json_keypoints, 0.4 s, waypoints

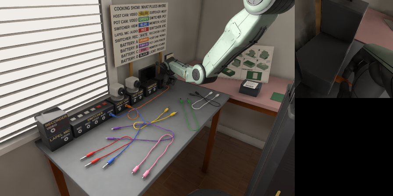R 616 -449 24, 32 7 -94, -10 -99 -10, 0, tips 21 43 129, 24 68 132, 8 55 76, -14 52 68. Base. Camera 56 727 635, 46 -75 -48, -85 -52 1
{"arm": {"points": [577.1, -457.4, 137.2, 616.7, -439.6, 24.9, 614.7, -459.4, 22.8], "thumb": [20.6, 42.7, 128.9], "index": [24.3, 67.6, 131.8], "middle": [8.2, 54.6, 75.6], "ring": [-13.7, 51.6, 67.6]}, "base": [0.0, 0.0, 0.000]}

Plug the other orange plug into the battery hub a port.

{"arm": {"points": [577.4, -457.1, 136.7, 617.2, -439.3, 24.5, 615.3, -459.1, 22.4], "thumb": [20.6, 41.7, 128.9], "index": [24.6, 68.7, 131.9], "middle": [8.2, 54.6, 75.7], "ring": [-13.7, 51.6, 67.7]}}
